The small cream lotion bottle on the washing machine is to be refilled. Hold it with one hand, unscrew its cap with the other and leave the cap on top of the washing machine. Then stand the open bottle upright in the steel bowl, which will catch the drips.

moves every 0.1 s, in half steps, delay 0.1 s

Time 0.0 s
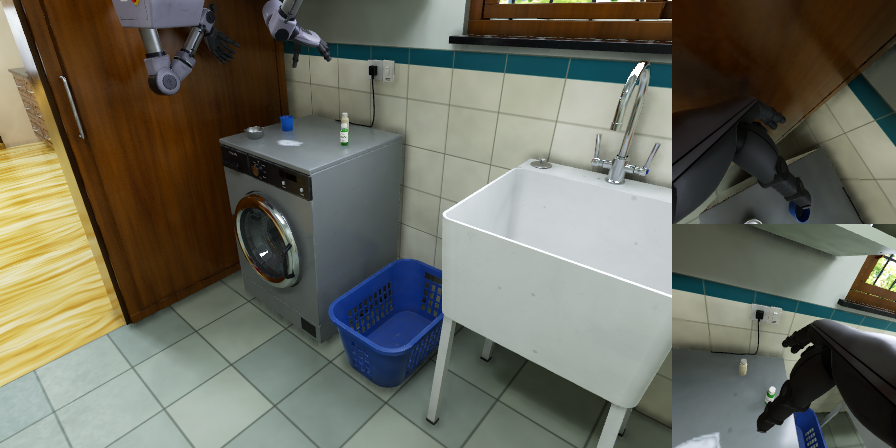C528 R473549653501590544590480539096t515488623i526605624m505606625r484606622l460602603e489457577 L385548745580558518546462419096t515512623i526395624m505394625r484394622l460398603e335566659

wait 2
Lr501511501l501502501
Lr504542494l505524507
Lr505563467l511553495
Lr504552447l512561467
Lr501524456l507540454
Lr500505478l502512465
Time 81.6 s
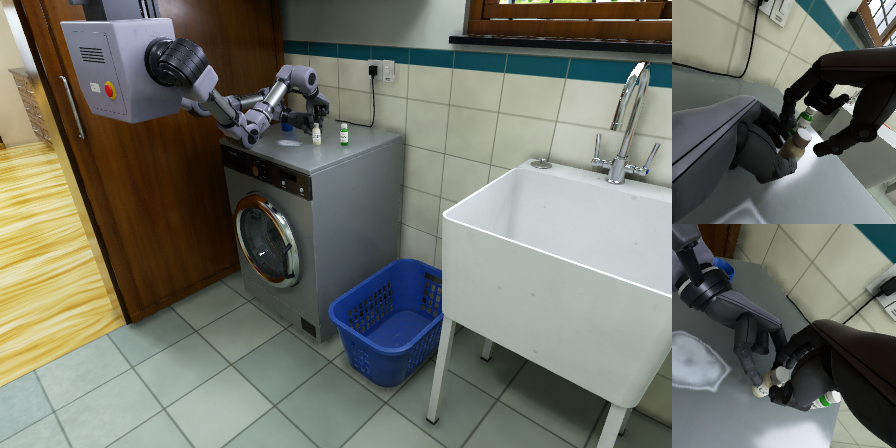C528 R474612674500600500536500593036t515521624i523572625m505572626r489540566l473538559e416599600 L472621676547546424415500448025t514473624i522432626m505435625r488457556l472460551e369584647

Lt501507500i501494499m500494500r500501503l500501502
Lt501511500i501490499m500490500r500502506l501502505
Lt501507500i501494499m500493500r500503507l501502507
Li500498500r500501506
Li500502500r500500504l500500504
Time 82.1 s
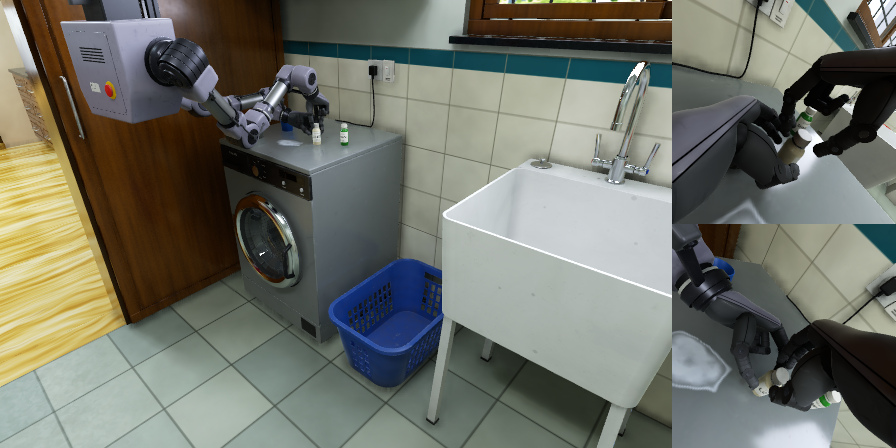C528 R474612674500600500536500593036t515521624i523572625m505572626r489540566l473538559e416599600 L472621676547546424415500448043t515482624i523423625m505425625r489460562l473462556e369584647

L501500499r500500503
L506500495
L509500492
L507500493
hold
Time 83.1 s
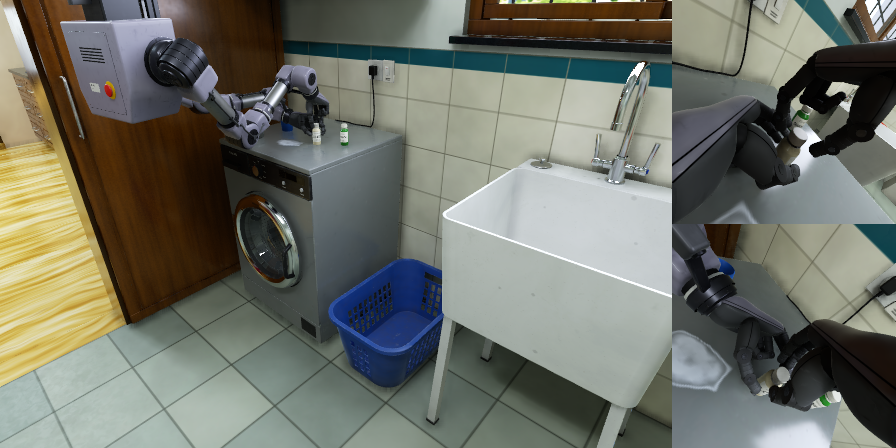C528 R474612674500600500536500593036t515521624i523572625m505572626r489540566l473538559e416599600 L474621674542545422412501453042t515482624i523425625m505425625r489460566l473462559e372578651

Lt501488499i500505500m500506499r500500498l500500499
Lt500500501i500499500m500500501r500500501l500500501
R499500499 Lt501490499i500505500m500506499r500500499l500500499
Lt502473491i499515496m500515495r500499498l500500498
Lt506454477i498526492m500525489r500500497
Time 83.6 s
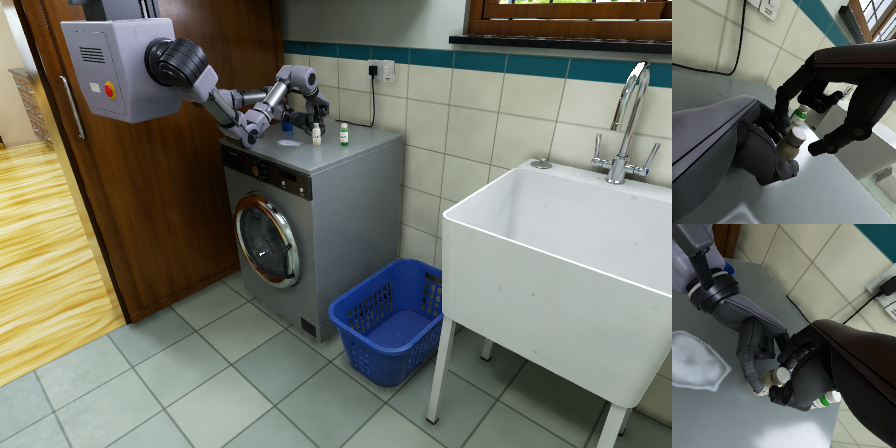C528 R474612674500600500536500593036t515521624i523572625m505572626r489540566l473538559e416599600 L473621674542546421411501454026t516472623i523430625m505431625r489460564l473462558e372577652

Lt507450469i498529489m500528486r500500497l500500498
Lt507452470r500500497l500500498
L499502499t507452469i498530488m500530485l500500498
L499506499t508452469r500500497l500500498
L497510497r500499497l500500498
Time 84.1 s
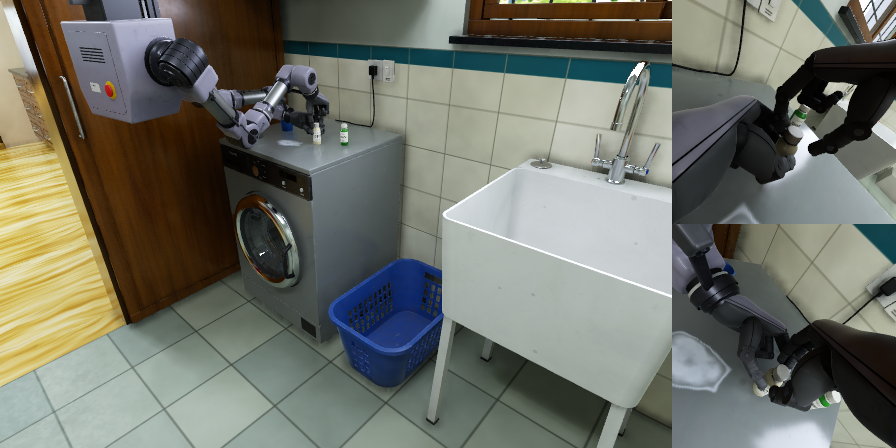C528 R474612674500600500536500593036t515521624i523572625m505572626r489540566l473538559e416599600 L474621674542545421411501454022t514469623i522432624m505432624r489460560l473462555e372577652

L496512498
L494512497t509451468r500499498l500499498
hold
Lr500499498l500499498
hold
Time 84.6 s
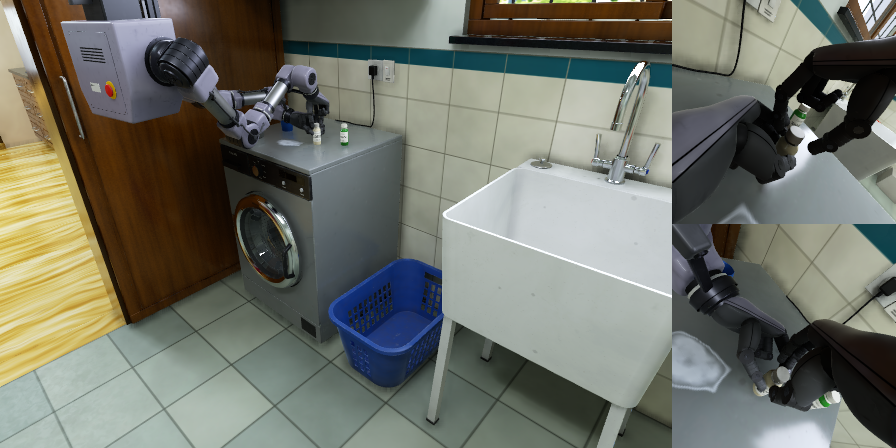C528 R474612674500600500536500593036t515521624i523572625m505572626r489540566l473538559e416599600 L474621674542545421411501454022t515469623i522432625m505432624r488458556l473461552e372577652

Rt500501500i500499500m500498499
R500502500500502500500t500504500i500496500m500497499 Lr500499500l500499499
R500504500t501510498i500495499m500494498r500500499l500500499
Rt500500501i500499500m500499500r500500501l500500501
R499502499t500500501i500498500m500498501
Rt499502501i500496500m500496501l500500501
Rt500508500i499491500m500491500
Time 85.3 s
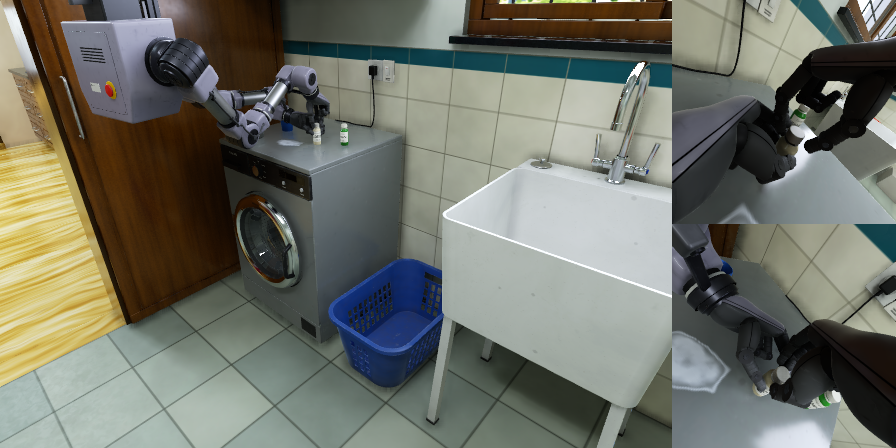C528 R474612674500600500537500593027t515526624i522567625m505567625r489540566l473538560e416600600 L474621674542545421411501454022t515469623i522432625m505432624r488457556l472460551e372577652

Rt500510500i499491500m500495500
Rt500504500i500496500m500499500
Rt502515495i500494498m500492497r500500499l500500499
Rt505536482i499483492m500481490r500500497l500500497
Rt506541478i498479491m500479489
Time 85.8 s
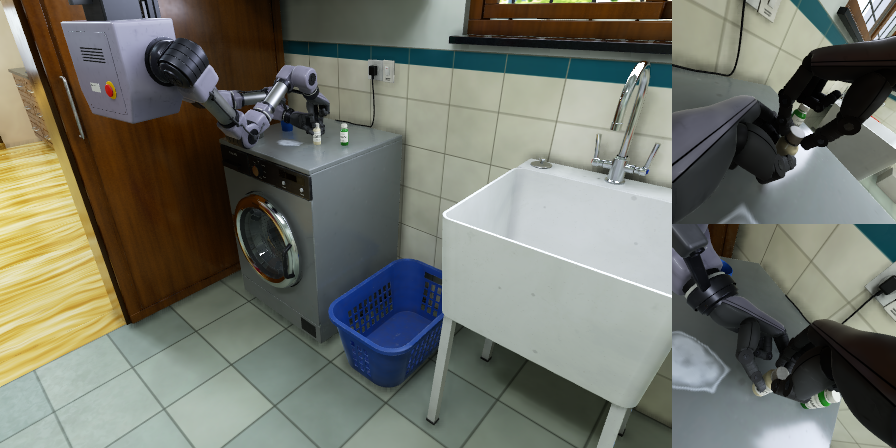C528 R474612674500600500537500593015t515532624i522562625m505562625r489540565l473538559e416600600 L474621674542546421411501454022t515469623i522432625m505432624r488457556l472460551e372577652

Rt504534483i499482493m500482491r500500497
Rt505538480i498480492m500479489r500500497l500500498
Rt506541476i498478490m500477487l500500498
Rt506539478i498479491m500478488r500500497l500500498
Rt505538480i498480492m500479489r500500497l500500498
hold
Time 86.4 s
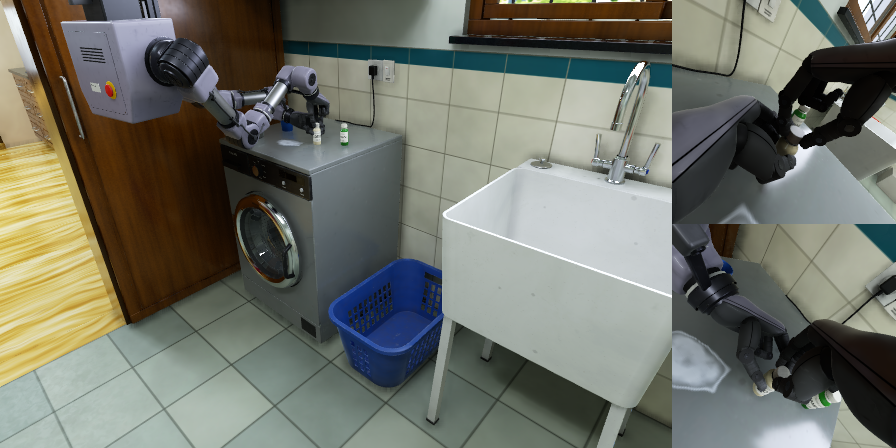C528 R474612674500600500537500593013t515534624i522562625m505562625r489541560l473538555e416600600 L474621674542546421411501454022t515469623i522432625m505432624r488457556l472460551e372577652

Rt505537480r500501497l500501498
R500498500t505536481i498481492m500480489l500501498
hold
Rt505535482m500480490r500501499l500501498
hold
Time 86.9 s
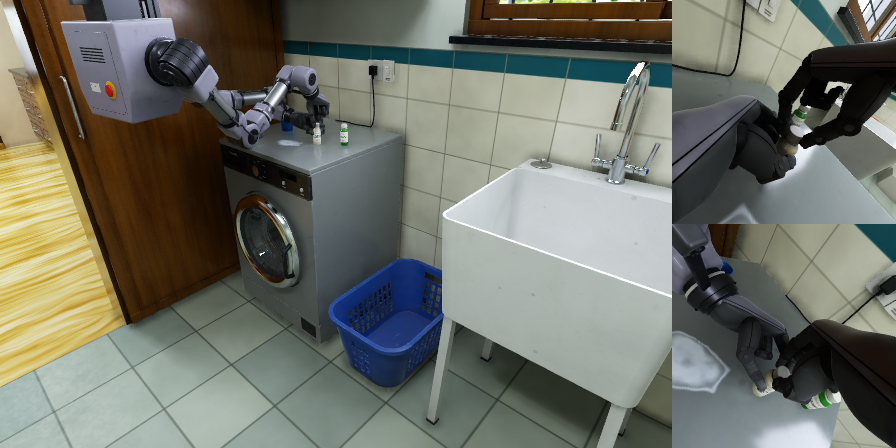C528 R474612674500600500537500593014t515533624i522561625m505562625r488542557l472539551e416600600 L474621674542546421411501454022t515469623i522432625m505432624r488457556l472460551e372577652

hold
R501498499500474500500
R501498499500450500500
R503498497500438500500
R501498499500440500500
R500498500500462500500
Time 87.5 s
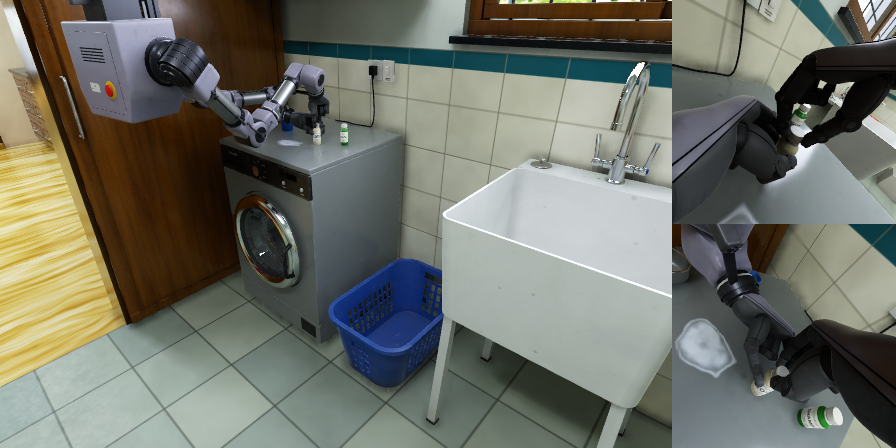C528 R475612674501600500499500600013t520534624i522562625m505560625r488542556l472539551e425597599 L474621674542546422412501453022t516470623i522433625m505432624r488457556l472460551e372577651

Rt498535481m500482490r500501499l500501500
hold
hold
R499498499501482501500t496536481i498479491
R499498499501464501500
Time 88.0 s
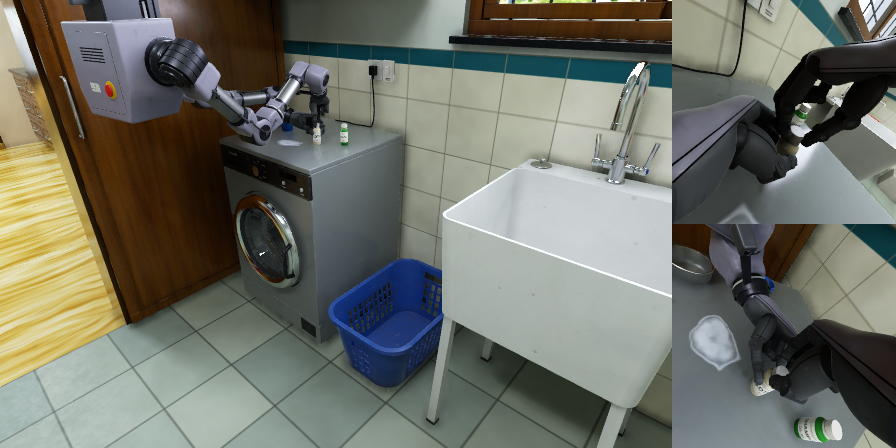C528 R474612674500600500489500599013t521534623i522562625m505560625r488543556l472540551e428596598 L474621674542546422412501453022t517470623i522433625m505433624r488457556l472460551e372578651

R500498500500456500500
R500498500500458500500 Lm500527487
R497498500500472500500t495536481
hold
hold
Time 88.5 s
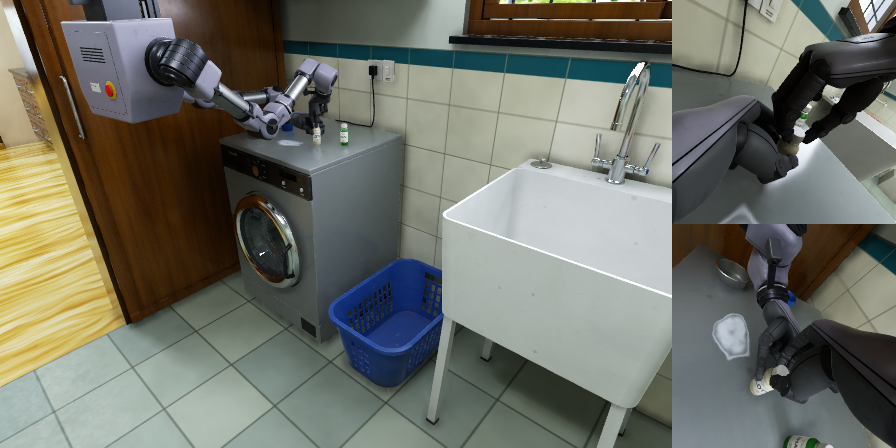C528 R475612674501600500463500593013t520534623i522563625m505560625r488543556l472540551e434592599 L474622674543546422412501453022t518470623i522433624m505434623r488457556l472460551e372578651

hold
R499498499500486500500
R499500499500474500500t494535481m500481489
R499500499499468501500
R499500499499468501500 Lt504449467m500525489
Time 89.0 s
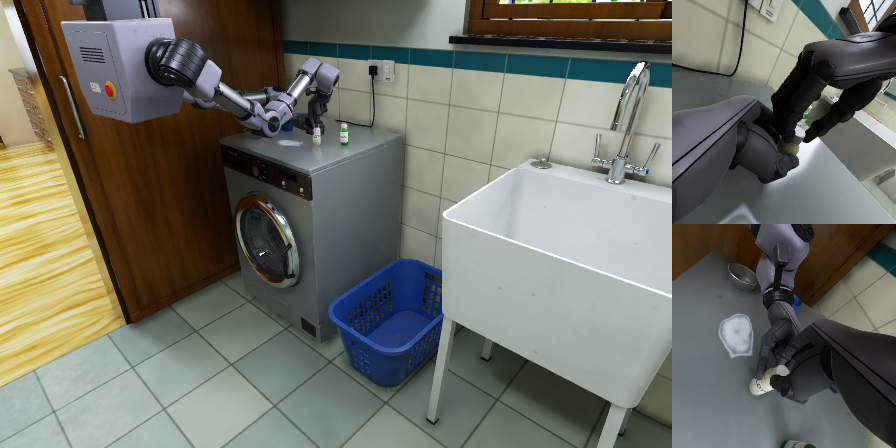C528 R475612674500600500450500587012t520535623i522563625m505560625r488543556l472540551e436590600 L474622674543546422412501453022t519471623i522434624m505435623r488457556l472460551e372578651

R499500499501478501500
R497500497t492536481i498477490
R497500497500496500500
hold
Lt502449466i498526489m500523490
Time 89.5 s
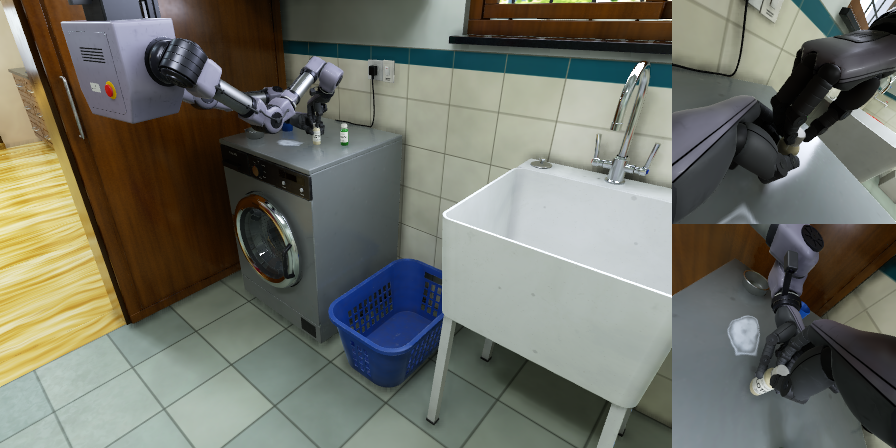C528 R475612674500600500443500582012t520535623i522563625m505560625r488543556l472540551e438588601 L474622674543546422412501452022t519471624i522434624m505435622r488457556l472460551e372578651

R499500499500486500500t491535481
R499500499500476500500
R499500499500472500500
R497500500500472500500
R497500500500480500500
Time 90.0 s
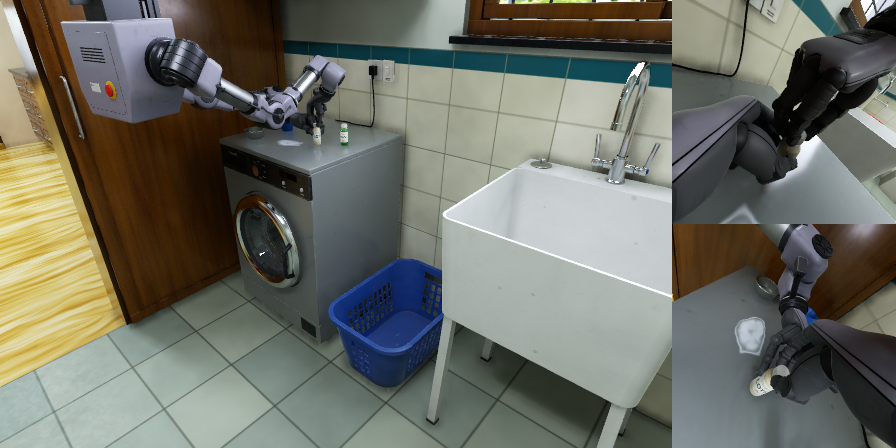C528 R475613674501600500431500572013t519534623i522563625m505561625r488543556l472540551e440584603 L474622675543546422412501452022t515471623i522434624m505435623r488457556l472460551e372578651

Rt492537480m500480489
hold
hold
R497502500
R496506498
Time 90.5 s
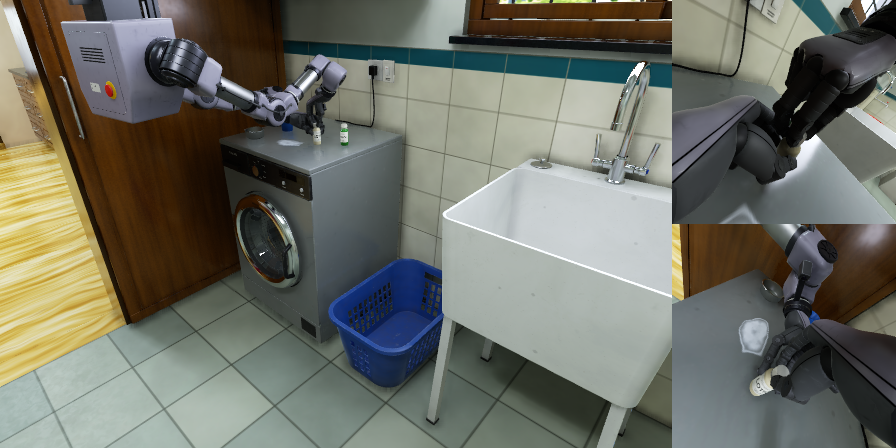C528 R475612674501600500429500570013t519534623i522563625m505561625r488543556l472540551e440583603 L474622675543546422412501452022t515471623i522434624m505435623r488457556l472460551e372578651

R496508498499494501500 Lt506448466m500523491
R494510500499490501500
R494510500499482501500
R494510497501476501500
R494508497501480501500
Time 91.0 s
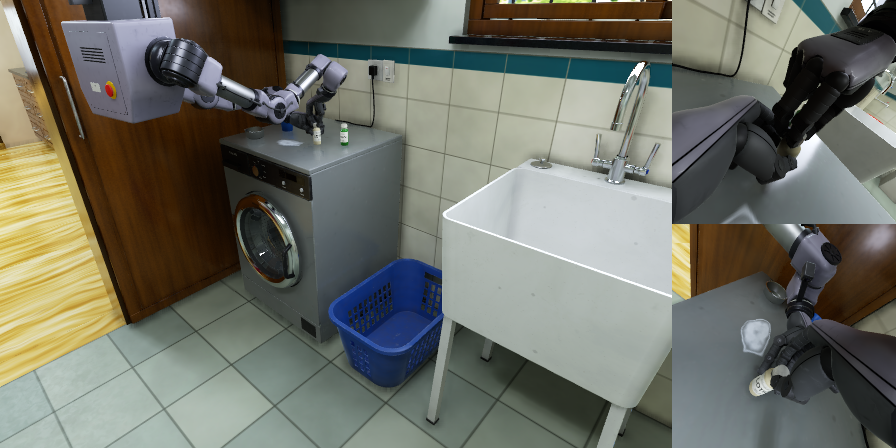C528 R475613674500600500423500564013t519534623i522563625m505561625r488543556l472540551e441580605 L474622675543546422412501452022t515472624i522434624m505435623r488457556l472460551e371578651

hold
R494510497499494501500
Rt504537481i499482492m500475486 Lt507450467i498529488m500524489
R502506496t515534484i499489495m500473485 L495512488499504501500t509453469i497531487m500528486
Rt520535485i499491497m500470484 Lt511454470m500530484
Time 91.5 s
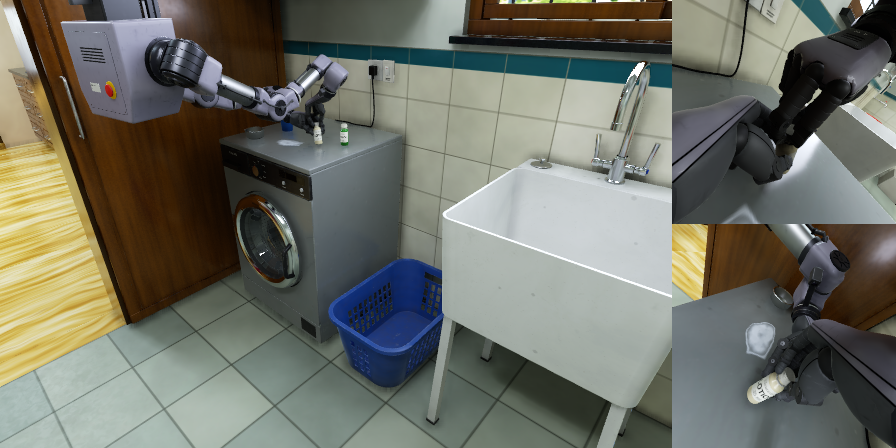C528 R473613674499600500420499560005t495537619i521550620m505564626r488543556l472540551e441579605 L474621675542545421412501453021t510467621i522431625m505431626r488457556l472460551e372577652

Rt522534486i499493498
Rt522532487i500495498m500475487 Lt511457474i498530488m500528486
Rt522530489i500496498m500476488 L495508494t510462480i498526490m500524488l500499500
Rt516522494i500497499m500482492 L496506496t509469485i498522492m500521490
Rt504508499i500498500m500493498 Lt508472488i499520493m500520491
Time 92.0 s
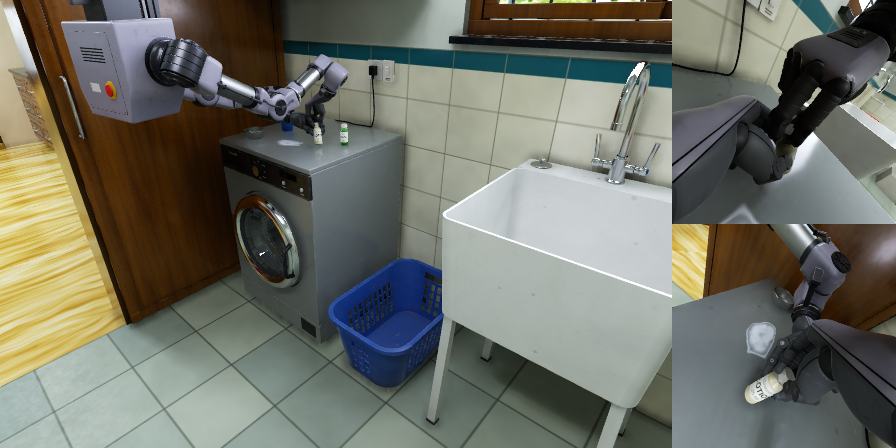C528 R474613674500600500420499559009t500535622i521553622m505565627r488543556l472540551e441579606 L474621674541545421411501454022t511467622i523430625m505431626r488457556l472459551e372576652

R501504499t497501499i500498499m500499500 Lt507474490m500518492
Ri500498499m500500499 Lt506476491i499519494m500517493
Rt499501498i500499499m500500499 Lt505477491m500516493
Rt500500499i500501500m500501499 Lt504477492i499518495m500514494
Rt500498499i500503500m500502500 L499502499t503478492
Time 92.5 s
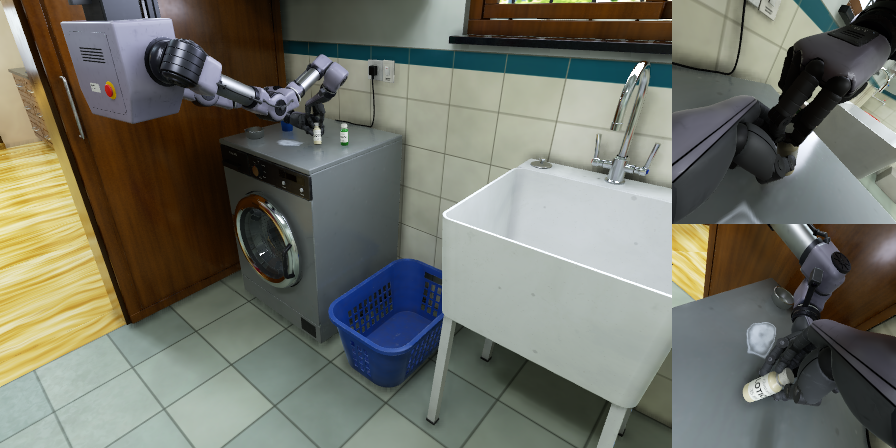C528 R473613674499600500420499559012t496533620i521553622m505567627r488543556l472540551e441579606 L473622674541545421411500454023t515469623i523430625m505432626r488457556l472459551e372576653

Rt506492501i501510501m500505499r500499503l500499502 Li499517495
Rt512489503i502518503m500508499r500497506l500499504
Rt514492503i502520503m500507498r500497506l500499504 Lt503479493m500512495
Rt511496502i501516502m500502499r500498506l500499505
Rt507499502i500503501m500497500r500500505l500499504 Li499515496
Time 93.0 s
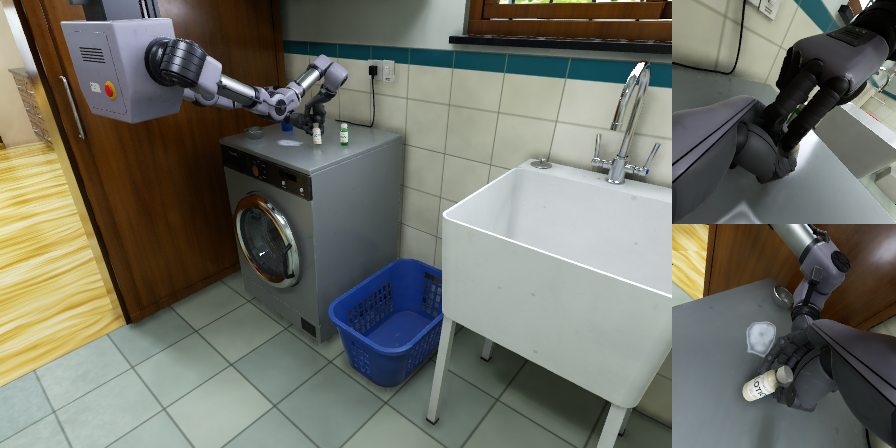C528 R474614674500600500420500560035t509524623i523572625m505575625r489540561l473539555e441579606 L473622674541545421411500454023t515470623i522431625m505433625r488457556l472459551e372576652

Rt504500501i500497500m500496500l500499504 Lt503477492
Ri499495500r500500502l500499502
Rt501499500i500498500m500499500
R500494503t501499500
R500486508
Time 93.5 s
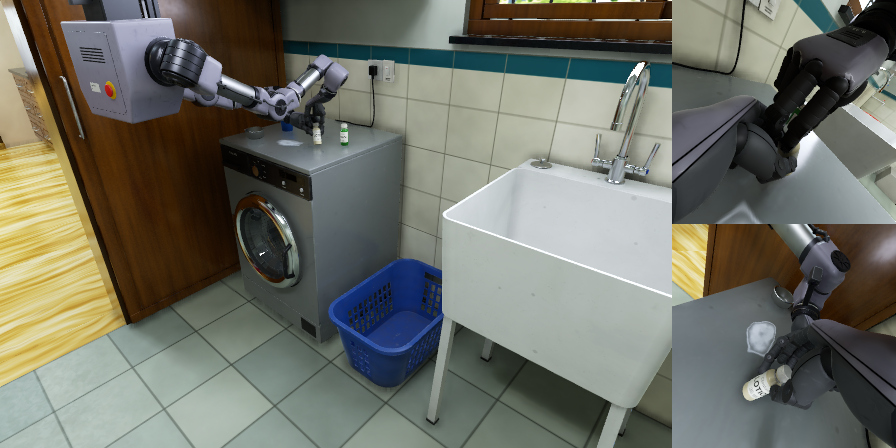C528 R474613674500600500420500560034t515523624i523571625m505571625r489540566l473538559e442578606 L473622674541545421411500454023t515471623i522431625m505434625r488457556l472459551e372576652

R501474510500504500500
R502468509500510500500
R501470504500518500500
R497480500500528500500
R496488498500554500500
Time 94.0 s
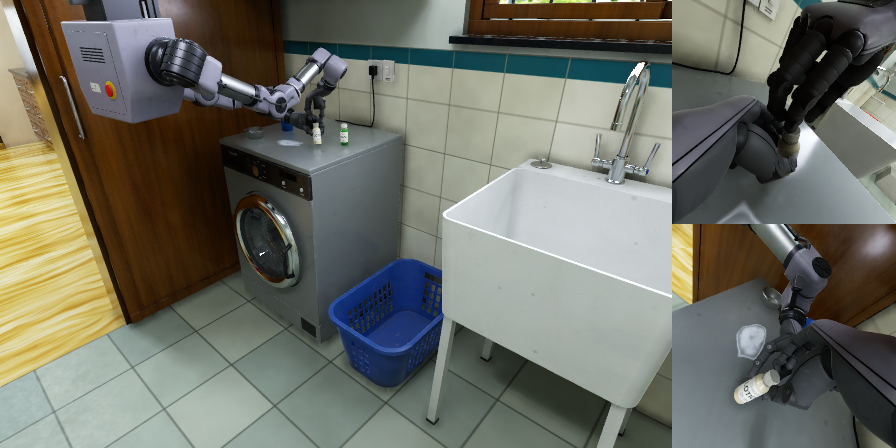C528 R474606676500600500428500570034t515522624i523571625m505571625r489540566l473538559e441579606 L473622674541545421411500454023t515471623i522431625m505434625r488457556l472459551e372576652

R496492498500580500500
R493492498500600500500
R493494498500604500500
R494496500500596500500
R496498501500584500500
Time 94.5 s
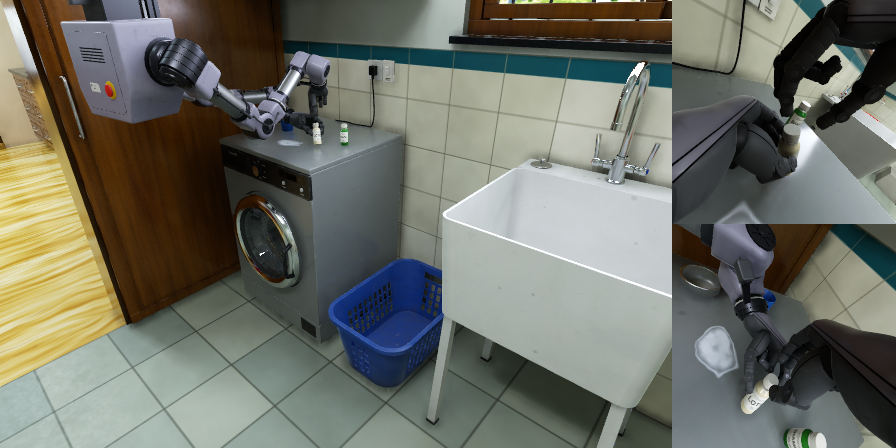C528 R473604676500600500502500600034t515522624i523571625m505571625r489540566l473538559e425594602 L473622674541545421411500454023t515471623i522431625m505434625r488457556l472459551e372576652

R497498500499566499500
R497500500499546499500
R499500501499524499500
hold
hold
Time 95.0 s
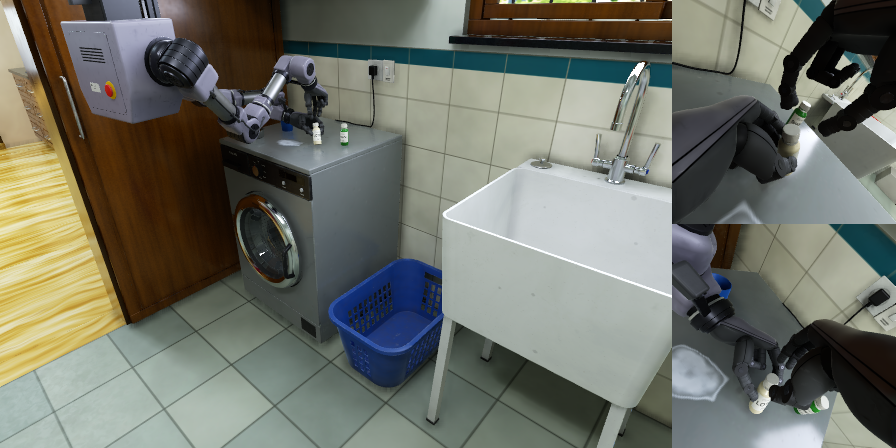C528 R473604676500600500537500593034t515522624i523571625m505571625r489540566l473538559e416596604 L473622674541545421411500454023t515471623i522431625m505434625r488457556l472459551e372576652

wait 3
R500502500
hold
R500502500
hold
hold
L499498501503500500500
L497494503506502500500
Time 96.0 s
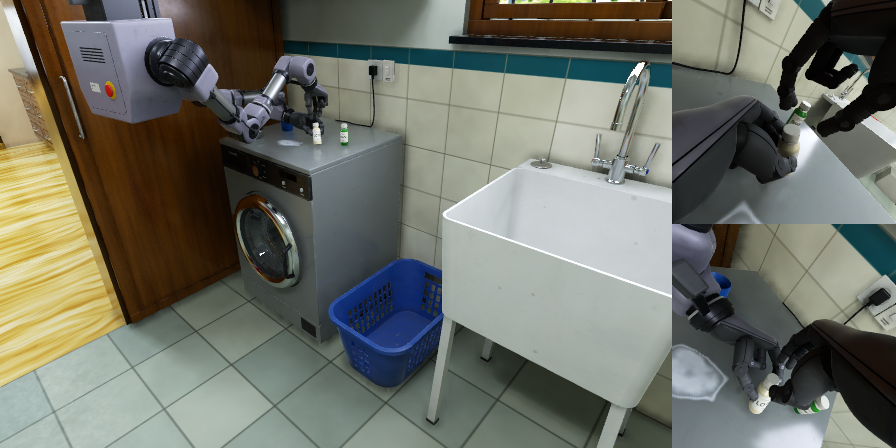C528 R473604676500600500537500593034t515522624i523571625m505571625r489540566l473538559e416596604 L473622674541545421411500454023t515471623i522431625m505434625r488457556l472459551e372577652

L497492506513506502500
L495492510518508502500
L494492514524510503500
L491496514525512504500
L491496514528512504500
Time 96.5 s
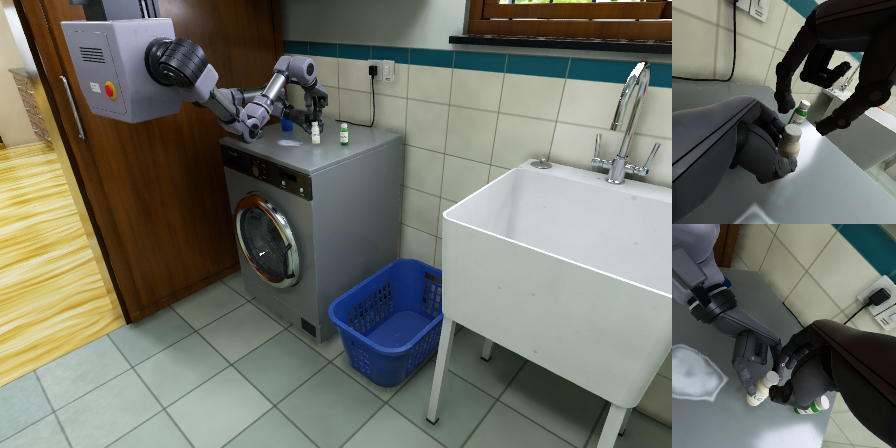C528 R473604676500600500537500593034t515522624i523571625m505571625r489540566l473538559e416596604 L471621677535558426408505460023t515471623i522431625m505434625r488457556l472459551e373575652

L491498514525512504500
L492502510521510502500
L494502508515506502500
L497504506510504502500
L499506501506502500500
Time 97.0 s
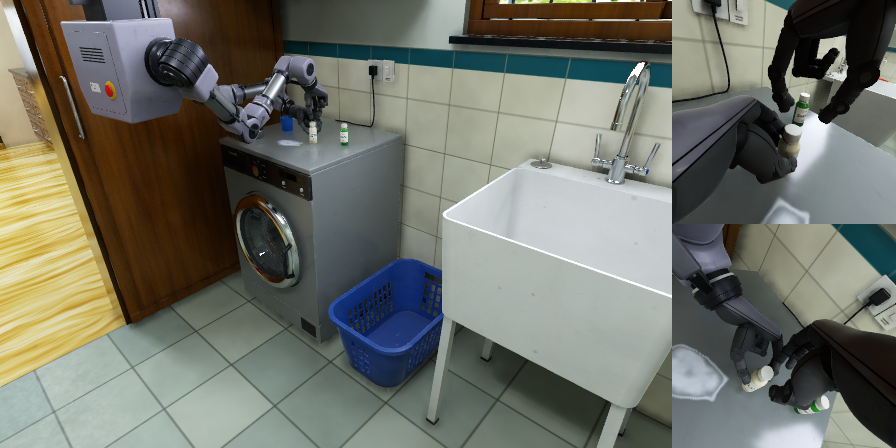C528 R473604676500600500537500593034t515522624i523571625m505571625r489540566l473538559e416596604 L469621680528572436405509469023t515471623i522431625m505434625r488457556l472459551e373574652

L499506501
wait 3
L499504499
L499502499t502482494i499511497m500508497
Lt501494498i500504499m500503499
Lt500501500i500499500m500499500
hold
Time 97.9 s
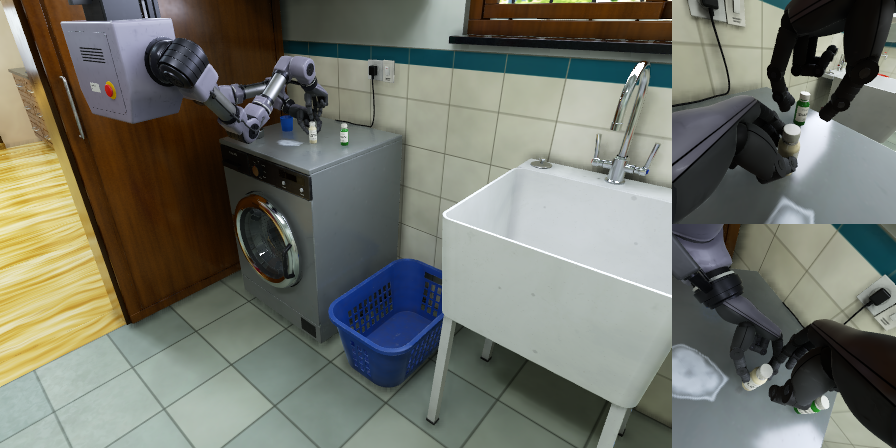C528 R473604676500600500537500593034t515522624i523571625m505571625r489540566l473538559e416596604 L469622680528573437405510470025t516472623i522431625m505433625r488457556l472459551e373575652

Li500499500m500499500
Lt500501500
Lt500502500i500497500m500497500
Lt500508500i501493500m500493500r500501503l500501502
Lt499512500i501490500m500489500r500501505l500501504
Lt499510500i501493500m500492500r500501505l500501504
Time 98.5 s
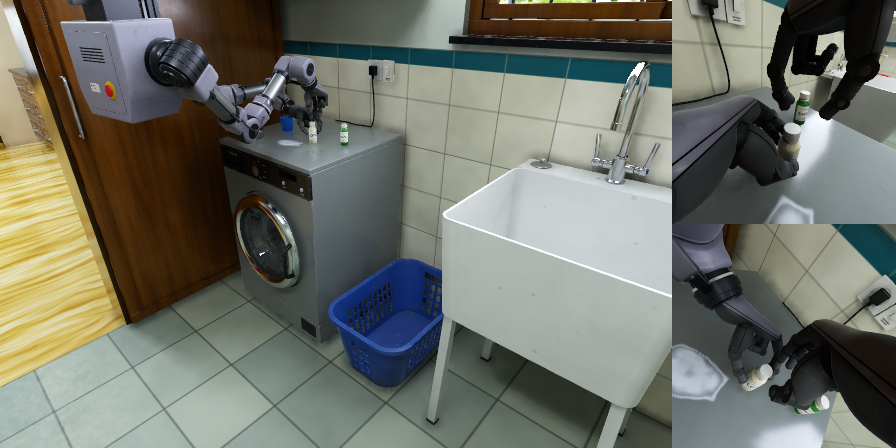C528 R473604676500600500537500593034t515522624i523571625m505571625r489540566l473538559e416596604 L469622680528573437405510470041t516480624i523423625m505425625r488458559l472460553e373575652

Li500497500r500501505l500501505
Li500501500r500501504l500501504
Rt500501500i500499500m500499500 L500500500499500501500t500500501r500502504l500501503
R499500501500496500500t500504500i500498500m500498500 L499500501490496498500r500501503l500501502
R496502504500492500500t500501500i500499500m500499500 L500500503480490496500
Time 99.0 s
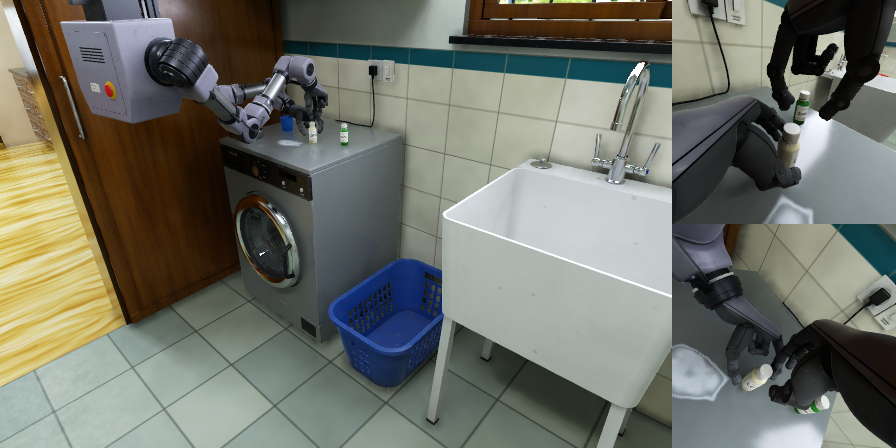C528 R473604676500600500536500593032t515523624i523571625m505570625r489540566l473538559e416596604 L469622680528571435405509469049t515485624i523421625m505421625r489460565l473462558e373574652

R494504508500486500500 L498502504475486496500l500501501
R491506511500480500500m500501500 L497504503470484497500t500499500i500501500m500501500
R491508511500478500500 L499504501470484497500t500496499i500502500m500502500
R489510512500478500500 L499502501472484496500t500499500i500501500m500501500
R492510510500482500500 L500502503478488496500t500497500i500501500m500501500
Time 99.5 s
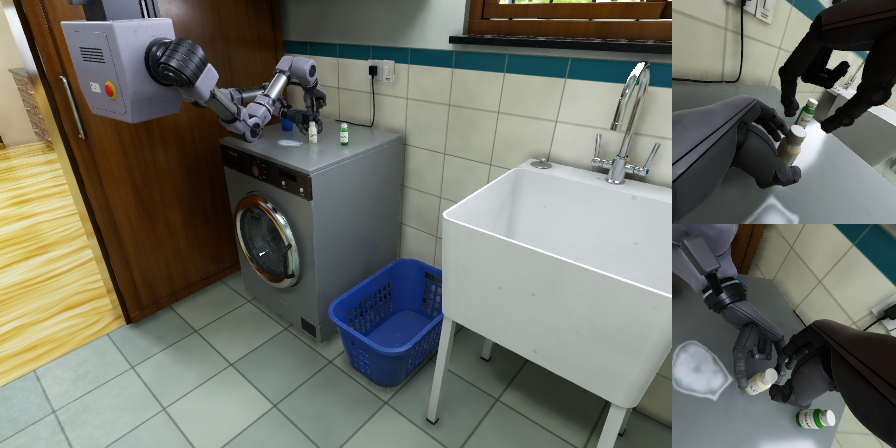C528 R470606679500600500520500598032t515523624i523570625m505571625r489540566l473538559e418595604 L469621680540552425411503455045t515483624i523422625m505423625r489460566l473462559e370578653

R494508508501488501500 L499502501483492496500t501489499i500506500m500505499r500500498l500500498
R496506504501494501500 L501498501490496498500t500499500i500501500m500501500r500501500l500500501
R499502501500498500500 Lt500502500r500500501l500500501
L500500500i500498500r500500501l500500501
hold
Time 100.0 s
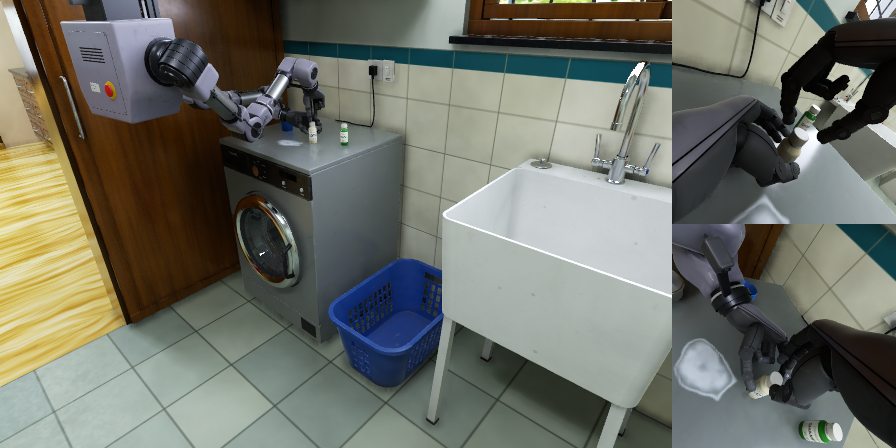C528 R470607680500600500514500599032t515523624i523570625m505571625r489540566l473538559e419595604 L469621680543545422413500451043t515482624i523424625m505424625r489460566l473463560e369579654

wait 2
R499502499 L499500499t500498500
R499504499 Lt501492499i500503500m500503500r500500499l500500499
L499500496t500498500i500501500m500501500r500500501l500499500
Lt500497500i500504500m500504500r500500501l500500501
Lt499496500i499506500m500506500r500500501l500500501
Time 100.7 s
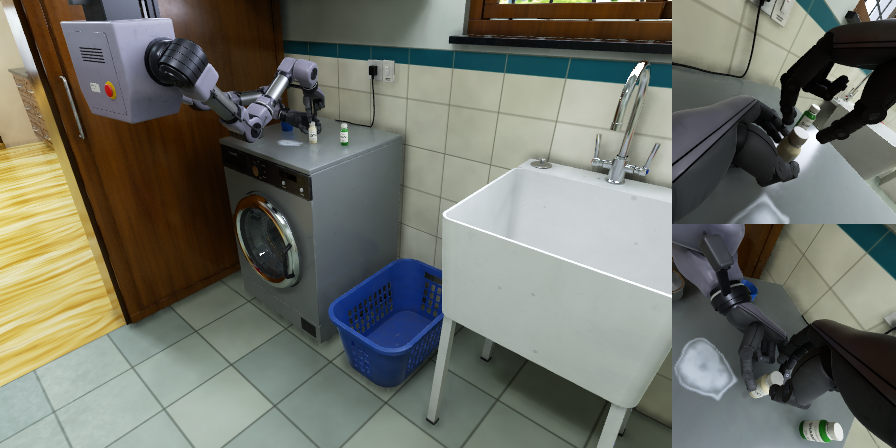C528 R469608679500600500515500599032t515523624i523570625m505571625r489540566l473538559e418595604 L469621680543546422413500452038t515478624i523425625m505425625r489460566l473462559e369581653

L501500501500498500500t500492500i499509500m500509500
Lt500490500i499511500m500511500r500500499
L500500500t500495500i500504500m500504500
Lt502483495i500506498m500506497r500500497l500500498
Lt504468487i499512495m500512493r500500497
